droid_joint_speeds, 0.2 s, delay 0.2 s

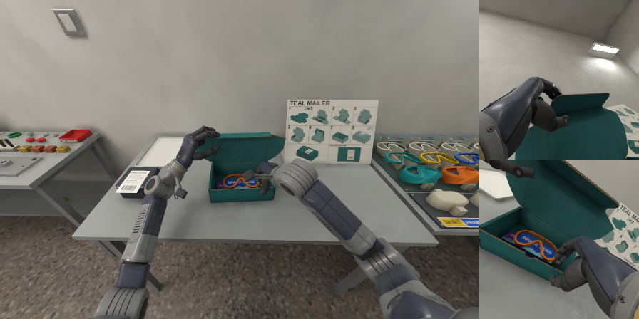R joints 34 52 -62 111 24 -89 48, 528 -97 91, 17 14 -98, 99 1 17, 36, tips 14 21 125, 24 72 125, 6 72 125, -10 40 66, -21 39 60. L joints 19 32 -22 78 130 -44 -89, 615 59 226, 57 -82 -8, -15 0 -99, 34, tips 15 -21 125, 23 -71 125, 6 -70 125, -10 -40 66, -21 -39 60. Torso joints 416. Base. Head -2 38. Camera 120 -4 539, 78 -3 -62, -4 -100 0

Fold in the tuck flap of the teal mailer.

[0.15, 0.03, 0.33, -0.16, 0.35, 0.14, -0.16, 0.62, 0.000, 0.000, 0.000, 0.000, 0.000, 0.000, 0.000, 0.000, 0.000, 0.000, 0.000, 0.000, 0.000, 0.000, 0.000, 0.58, -0.05, -0.44, 0.50, -0.89, 0.41, 1.46, 0.64, 0.000, 0.000, 0.000, 0.005, -0.006, 0.001, 0.000, 0.000, 0.000, 0.000, 0.000, 0.000, 0.000, 0.000, 0.000, 0.000, 0.000, 0.000, 0.00, 0.00, 0.00]
